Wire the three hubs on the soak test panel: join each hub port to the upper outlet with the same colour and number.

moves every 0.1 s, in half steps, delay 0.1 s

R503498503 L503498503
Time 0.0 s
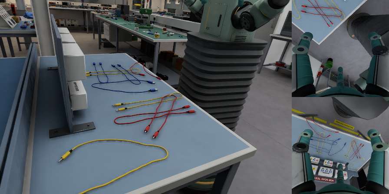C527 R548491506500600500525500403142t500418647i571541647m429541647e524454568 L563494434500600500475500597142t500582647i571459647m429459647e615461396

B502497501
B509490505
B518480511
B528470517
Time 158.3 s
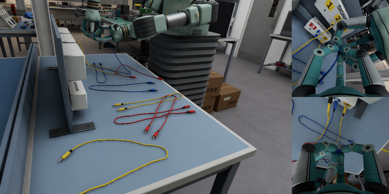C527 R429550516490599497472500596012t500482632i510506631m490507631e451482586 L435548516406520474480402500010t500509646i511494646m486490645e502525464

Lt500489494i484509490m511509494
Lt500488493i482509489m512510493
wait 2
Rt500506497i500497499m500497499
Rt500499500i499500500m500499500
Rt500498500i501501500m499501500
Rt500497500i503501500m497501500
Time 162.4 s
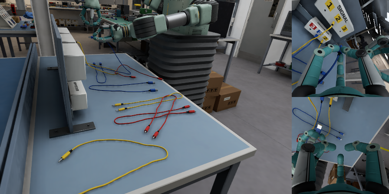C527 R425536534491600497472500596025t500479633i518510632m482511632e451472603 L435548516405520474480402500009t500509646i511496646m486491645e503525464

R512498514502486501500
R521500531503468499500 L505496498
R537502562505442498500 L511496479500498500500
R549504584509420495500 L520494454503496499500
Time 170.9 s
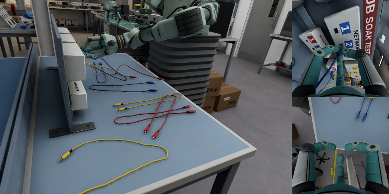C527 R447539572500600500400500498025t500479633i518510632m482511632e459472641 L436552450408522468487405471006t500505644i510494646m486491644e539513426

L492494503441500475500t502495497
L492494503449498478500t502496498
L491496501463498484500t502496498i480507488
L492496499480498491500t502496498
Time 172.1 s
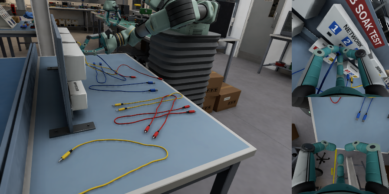C527 R447539572500600500400500498025t500479633i518510632m482511632e459472641 L436551451412524459470405509006t500505644i510494646m486491644e532506430

L482496490514500508500t502496498i479507488
L478496486523498512500t502496498m514506493
L471496486527498514500t500492496i483510490m512509494e500504500
L469496487525500513500
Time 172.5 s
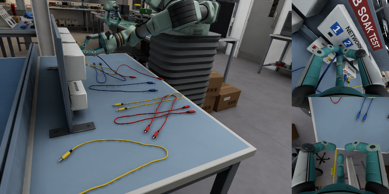C527 R448539572500600500400500498025t500479633i518510632m482511632e459472641 L436551450411524461473404500006t500504643i511494646m488489643e533507429

L469496491519500511500
Lt500498499i482502491m513509493
Li486502494m505503498
Lt500500501i488500496m503501499
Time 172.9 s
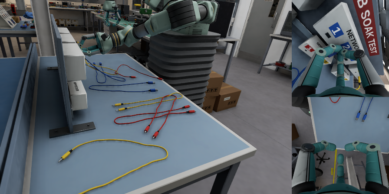C527 R447539572500600500400500498025t500479633i518510632m482511632e459472641 L431550449410524463479403490000t500500641i509501644m492496642e533508429

Lt500499500i487501495m505502498
L498500495t500504505i496496502m498498504
hold
Lm500500502
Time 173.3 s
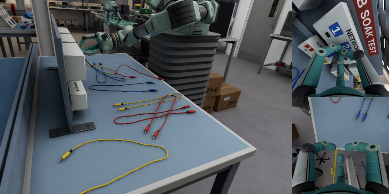C527 R447539572500600500400500498025t500479633i518510632m482511632e459472641 L431550449410523464479403490000t500501644i510501645m489494645e533508429

Li494497501m504502501
L499502493
Lm505503500
Li494496500m507504499
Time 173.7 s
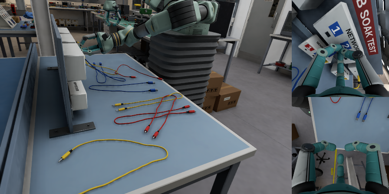C527 R447539572500600500400500498025t500479633i518510632m482511632e459472641 L432550450410523463479403490000t500502645i510501647m489494648e533508429

L501498498t500502500i495495499m505502497
Lt500497497i488499495m512506493
Lt500492494i482503490m518509488
Lt500490493i479504487m520511486
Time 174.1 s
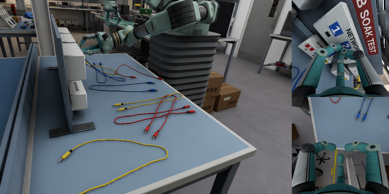C527 R447539572500600500400500498025t500479633i518510632m482511632e459472641 L432550450410523463479403490000t500502644i511501647m491495647e533508429

Lt500491494i480504488m519511487
Lt500496497i486500493m513507492
Lt500503501i495495499m504502498
hold
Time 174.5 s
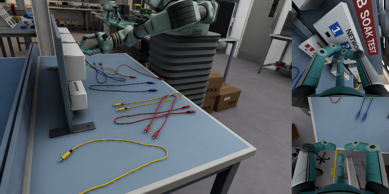C527 R447539572500600500400500498025t500479633i518510632m482511632e459472641 L432550449410523463479403489000t500501643i510501646m492495647e533508429

Lt500503501i495495499m504502498
L503500499
L510500502t500507501i499493500m501500498
L517498505t500516502i508491501m494496499
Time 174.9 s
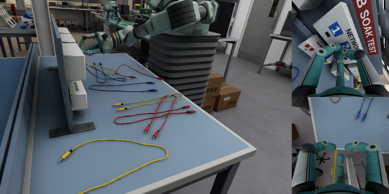C527 R447539572500600500400500498025t500479633i518510632m482511632e459472641 L432550449410523463479403489000t500502643i511500646m491495647e533508429

L533494514t500521502i512489501m490493500
L547488522i510492501
L567474531499502502500t500507501i505495501
L580460532498504506500t500501501i500499500m498499500
